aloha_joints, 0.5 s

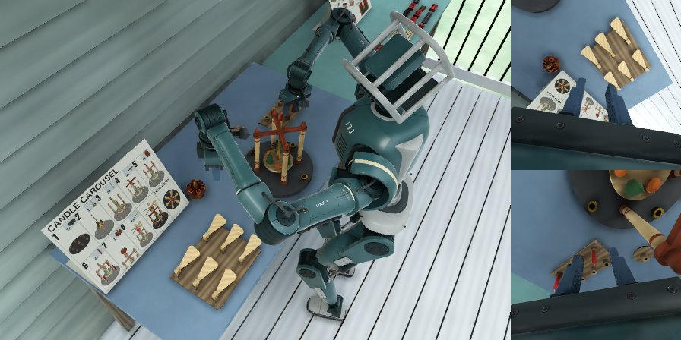R joints 109 50 -103 131 94 -88 121, 350 -184 194, 11 -10 -99, 66 75 -1, 40. L joints 119 54 -93 92 -72 109 -118, 450 297 353, 0 0 -100, -37 93 0, 32. Torso joints 407. Base. Camera 120 934 1249, 20 -59 -78, -95 -32 0
[2.073, 0.939, -1.627, 1.607, -1.251, 1.906, -2.053, 0.29, 1.905, 0.866, -1.790, 2.289, 1.636, -1.541, 2.113, 0.36, 0.407, 0.000, 0.000, 0.000]

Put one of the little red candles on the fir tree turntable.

[2.107, 0.940, -1.676, 1.611, -1.234, 1.885, -2.060, 0.29, 1.768, 0.970, -1.942, 2.171, 1.327, -1.475, 2.149, 0.36, 0.407, 0.000, 0.000, 0.000]
